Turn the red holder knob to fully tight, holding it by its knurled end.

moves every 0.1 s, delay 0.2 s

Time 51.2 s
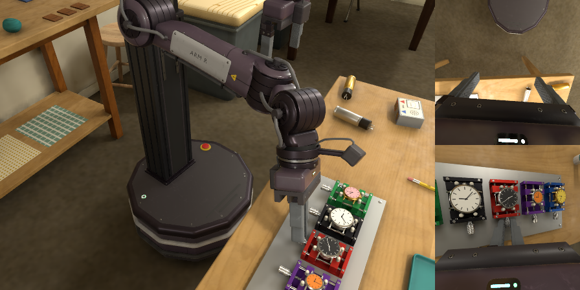C543 R534634335508588454452463420011e464574421 L533598429500600500563500578110e524576513

R500499500516500491500
R500499500515501491500
R499499500516501490500
R499499501516500490500
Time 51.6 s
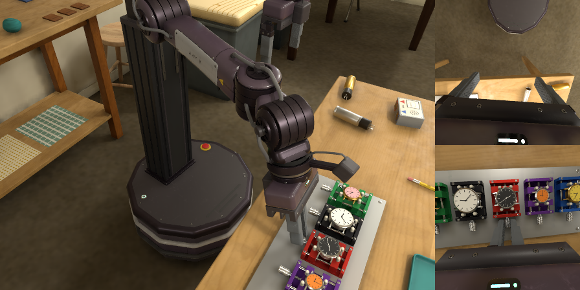C543 R534634335520594474449487415011e473572423 L533598429500600500563500578110e524576513

R499498501516500490500
R499498501516500490500
R499498501516500491510
R499498501513500492505
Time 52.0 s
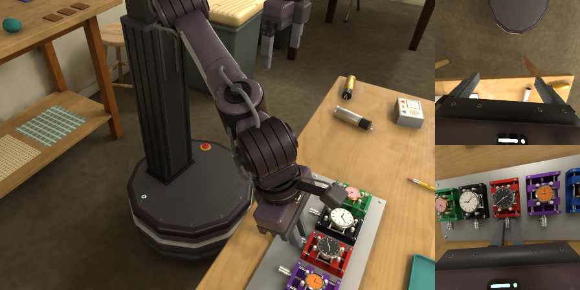C543 R534635335536593501450520416011e482567419 L534598428500600500563500578110e524576513

R500498501509500494500
R500498501505500497500
R500498501502500499500
hold
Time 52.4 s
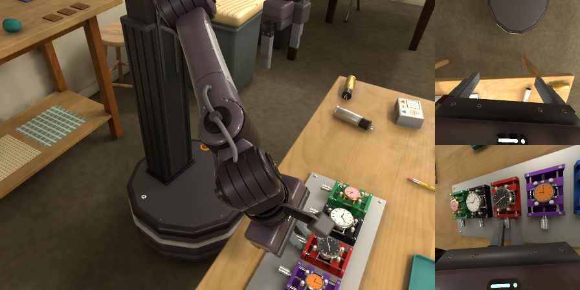C543 R534634335546587517453540422012e484561409 L533598429500600500563500578110e524576513

hold
hold
hold
hold
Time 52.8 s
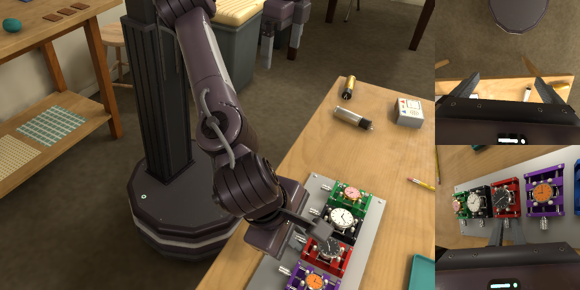C543 R534634335548586520453544423017e484560408 L533598429500600500563500578110e524576513

hold
R500499503
hold
R500498502
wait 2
